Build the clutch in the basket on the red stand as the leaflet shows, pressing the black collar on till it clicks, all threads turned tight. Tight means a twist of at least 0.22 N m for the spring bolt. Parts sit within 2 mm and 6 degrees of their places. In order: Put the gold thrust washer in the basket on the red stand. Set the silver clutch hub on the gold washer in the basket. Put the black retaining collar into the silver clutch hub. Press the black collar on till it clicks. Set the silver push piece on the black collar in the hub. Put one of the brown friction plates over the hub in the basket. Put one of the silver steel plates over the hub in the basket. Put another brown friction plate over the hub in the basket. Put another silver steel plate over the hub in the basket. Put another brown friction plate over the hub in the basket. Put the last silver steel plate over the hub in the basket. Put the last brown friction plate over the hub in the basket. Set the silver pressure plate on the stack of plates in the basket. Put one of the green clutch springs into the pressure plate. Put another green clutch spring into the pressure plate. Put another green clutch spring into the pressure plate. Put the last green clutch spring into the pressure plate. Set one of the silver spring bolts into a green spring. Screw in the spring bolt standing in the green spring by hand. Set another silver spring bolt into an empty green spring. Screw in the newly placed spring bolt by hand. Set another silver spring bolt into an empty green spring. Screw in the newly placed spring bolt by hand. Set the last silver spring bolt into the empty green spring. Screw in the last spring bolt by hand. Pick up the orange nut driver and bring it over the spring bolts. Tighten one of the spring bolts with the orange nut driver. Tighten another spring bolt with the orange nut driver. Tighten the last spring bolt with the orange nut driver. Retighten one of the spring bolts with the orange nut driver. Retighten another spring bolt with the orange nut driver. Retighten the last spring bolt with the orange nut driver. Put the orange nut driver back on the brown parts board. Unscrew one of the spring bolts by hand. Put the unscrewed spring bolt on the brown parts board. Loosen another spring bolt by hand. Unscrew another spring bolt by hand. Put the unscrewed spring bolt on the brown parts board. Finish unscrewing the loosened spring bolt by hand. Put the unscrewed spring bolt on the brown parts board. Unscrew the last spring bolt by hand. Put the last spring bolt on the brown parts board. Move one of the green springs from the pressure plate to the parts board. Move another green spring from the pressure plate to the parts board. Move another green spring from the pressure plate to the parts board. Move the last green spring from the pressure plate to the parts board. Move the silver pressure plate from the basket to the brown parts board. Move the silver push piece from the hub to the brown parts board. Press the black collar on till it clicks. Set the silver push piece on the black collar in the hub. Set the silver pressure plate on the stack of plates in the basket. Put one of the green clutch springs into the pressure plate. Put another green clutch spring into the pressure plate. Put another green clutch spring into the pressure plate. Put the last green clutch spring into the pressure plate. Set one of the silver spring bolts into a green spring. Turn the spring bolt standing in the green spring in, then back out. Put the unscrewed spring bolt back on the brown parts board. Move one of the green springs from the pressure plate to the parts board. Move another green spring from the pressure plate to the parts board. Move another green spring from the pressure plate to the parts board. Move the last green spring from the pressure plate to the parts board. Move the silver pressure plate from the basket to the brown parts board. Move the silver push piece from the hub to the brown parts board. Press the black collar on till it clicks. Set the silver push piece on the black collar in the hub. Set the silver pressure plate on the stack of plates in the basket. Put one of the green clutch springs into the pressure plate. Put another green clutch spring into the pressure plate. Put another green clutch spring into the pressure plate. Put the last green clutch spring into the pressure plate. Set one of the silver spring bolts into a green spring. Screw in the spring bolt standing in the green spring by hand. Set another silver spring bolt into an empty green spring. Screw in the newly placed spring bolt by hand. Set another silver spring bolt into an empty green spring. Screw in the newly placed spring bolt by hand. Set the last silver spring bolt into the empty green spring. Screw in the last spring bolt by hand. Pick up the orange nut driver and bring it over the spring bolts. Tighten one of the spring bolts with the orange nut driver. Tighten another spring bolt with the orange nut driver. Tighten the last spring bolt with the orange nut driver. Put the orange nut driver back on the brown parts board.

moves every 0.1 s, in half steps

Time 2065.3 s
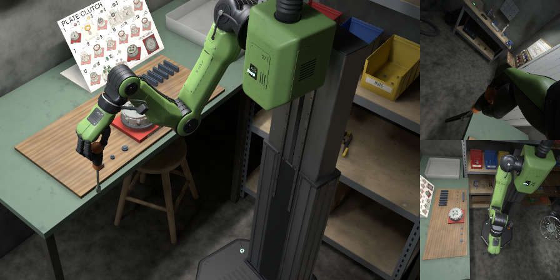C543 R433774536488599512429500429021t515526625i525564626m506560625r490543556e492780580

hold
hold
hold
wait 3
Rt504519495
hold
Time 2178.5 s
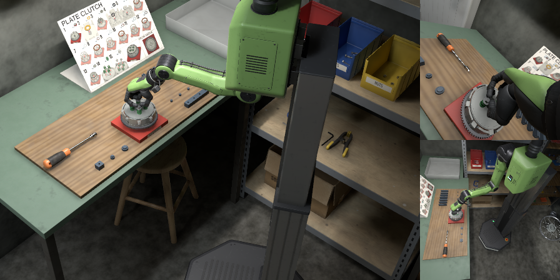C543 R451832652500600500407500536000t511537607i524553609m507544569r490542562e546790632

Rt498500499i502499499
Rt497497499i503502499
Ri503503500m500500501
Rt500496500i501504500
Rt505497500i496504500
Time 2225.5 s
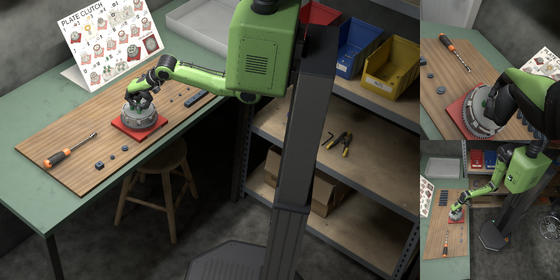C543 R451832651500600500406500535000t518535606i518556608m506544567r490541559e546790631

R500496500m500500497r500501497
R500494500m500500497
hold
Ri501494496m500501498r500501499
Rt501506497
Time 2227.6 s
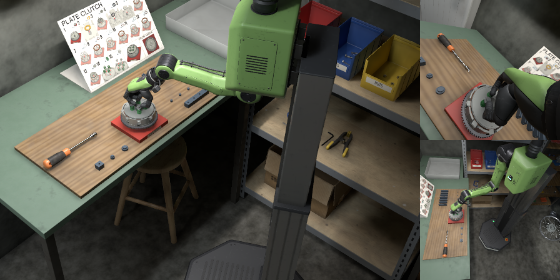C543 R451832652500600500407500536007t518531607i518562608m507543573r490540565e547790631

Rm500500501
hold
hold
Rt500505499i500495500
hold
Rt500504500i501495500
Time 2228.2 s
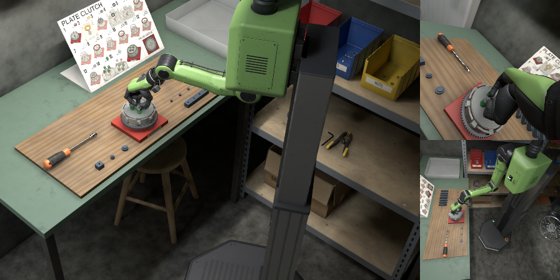C543 R451832652500600500407500536001t518535606i518558608m507543574r490540565e546790632

Rt500498500i501495500
Rt500497500i501495500
Ri500495500
Rt500501499i500499499
Rt500504499i500498498m500500498r500500499
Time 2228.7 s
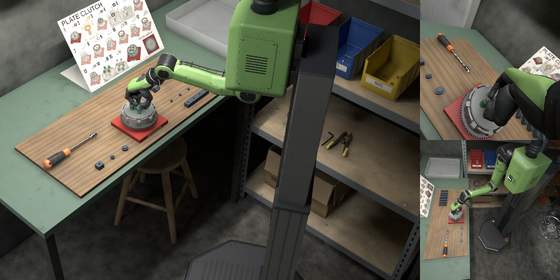C543 R451832652500600500407500536001t518533606i519554608m507543574r490540565e546790632

Rt501506498i501496497m500500497r500500497
Ri501495497m500500497
Rt501506497i502493496m500500497r500500497
Ri501493496m500500497r500500497
Rt500506497m500500497
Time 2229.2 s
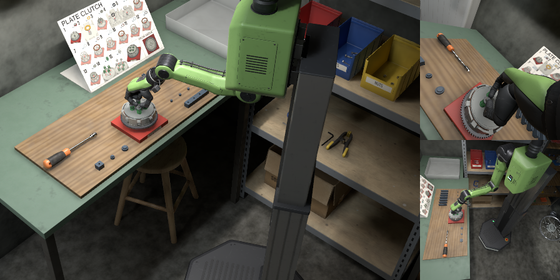C543 R451832652500600500407500536000t518534606i519555608m507543569r490540561e546790632

Rm500500497r500501497
hold
Rm500500497r500501497
hold
Rm500500497r500501498
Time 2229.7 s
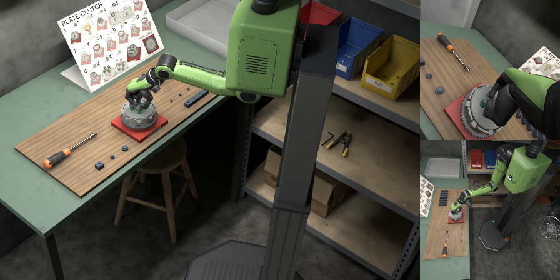C543 R451832652500600500407500536000t518534606i519555608m507544565r490542557e546790632

hold
hold
Rm500501499r500501499
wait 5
Rt501504498i501498498m500500501r500500501
Rt500498500i500504500m500500502r500499502
Ri500505500m500500503
Rt501497500m500500503r500499502
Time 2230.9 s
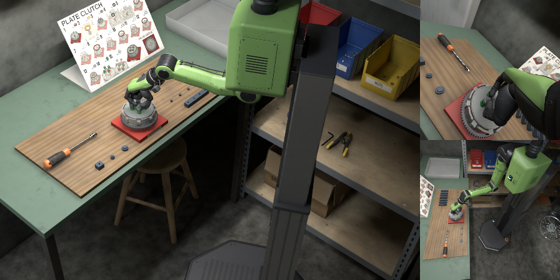C543 R451832652500600500407500536003t518533606i519559608m507544565r490542557e546790632

Ri499502500r500500502
Rm500500502r500500502
Rt501501500i500499500r500500502
Rt500503499i500496499m500500502
Rt500507498i501491498
Rt500509497i502489497r500500501
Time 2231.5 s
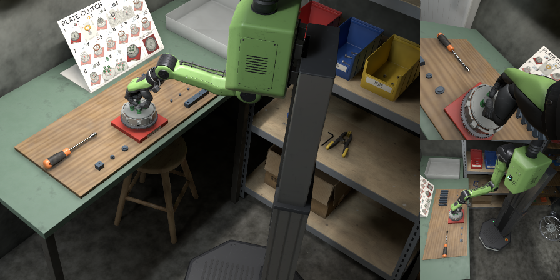C543 R451832652500600500407500536000t519535605i519555608m507544569r490542560e546790632

Rt498507498
hold
Rt498503499m500500501
Ri501495497
Rt498503499
Rt498503499
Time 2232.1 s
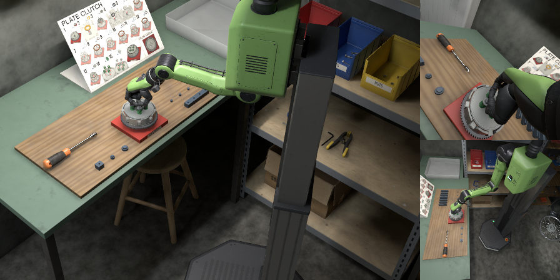C543 R451832652500600500407500536000t516541604i520552607m507544570r490542561e546790632

Rt498504499i501494497
hold
Rt499504499i501494497
Rt496495502i504502501
Rt494493502i504504501
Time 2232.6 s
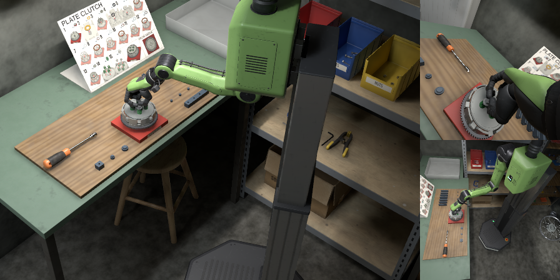C543 R451832652500600500407500536000t513541605i525551608m507544570r490542561e546790632

Ri504505501
Rt499494501i501505500r500500501
Rt504496500i496505500
Rt508497500i492504500
Rt508498500i492502500
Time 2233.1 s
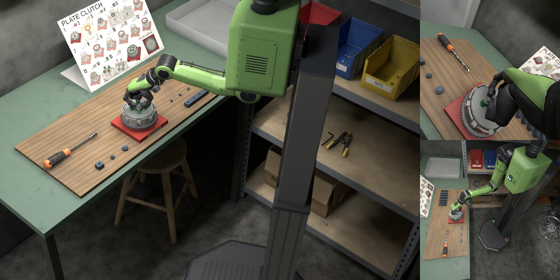C543 R451832652500600500407500536004t515533606i521559608m507544570r490542562e546790632

Rt506501500i496498499
Rt502505499i499493498
Rt501508498i501490497
Rt499508497i502491497
hold
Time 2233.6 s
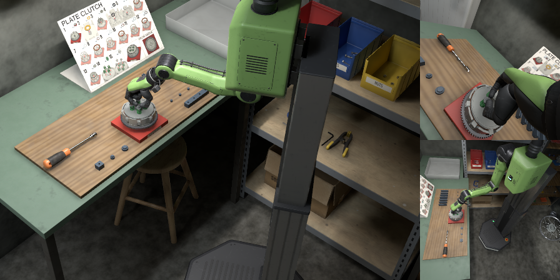C543 R451832652500600500407500536000t519535607i519555608m507544570r490542562e546790632

Rt498508496i501492496
hold
Rt498508496i502491495
Rt498509496i503491496
hold
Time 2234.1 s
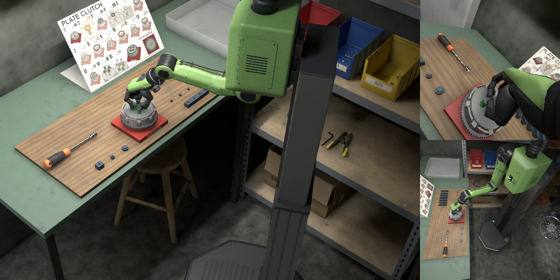C543 R451832652500600500407500536000t515535607i524554609m507544570r490542562e546790632

Rt499510496
Ri497491495
Rt497502499i501499499
Rt496499499i502501499
Rt495498499i502503499
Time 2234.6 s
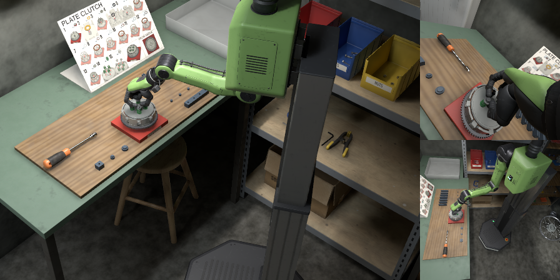C543 R451832652500600500407500536000t511536606i526553608m507544570r490542562e546790632

Rt498498500i501504500
Rt503498500i498504500
Rt508498500i494504500
Rt510498500i492503500
Rt507499500i494500500
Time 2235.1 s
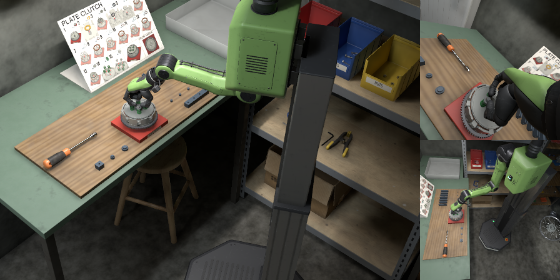C543 R451832652500600500407500536004t518533606i520559608m507544570r490542562e546790632

Rt503503499i497495499
Rt500507498i500491498
Rt500509497i502490497
Rt498508497
Ri502492496
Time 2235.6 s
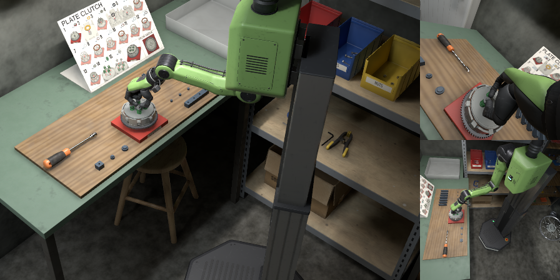C543 R451832652500600500407500536000t519534607i520555609m507544570r490542562e546790632

hold
Rt498509496i501491495
hold
Rt499510496
Rt500510496i501491496
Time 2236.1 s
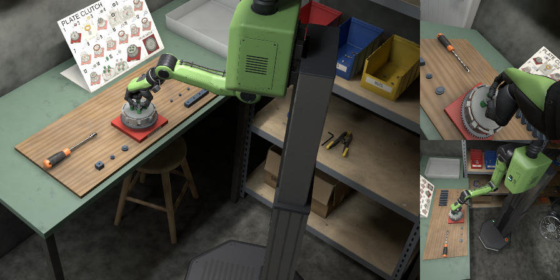C543 R451832652500600500407500536000t514535607i521555609m507544570r490542562e546790632

Rt500510496
hold
Rt496500499i502499499
Rt495499499i503502499
Rt496498499i502503499
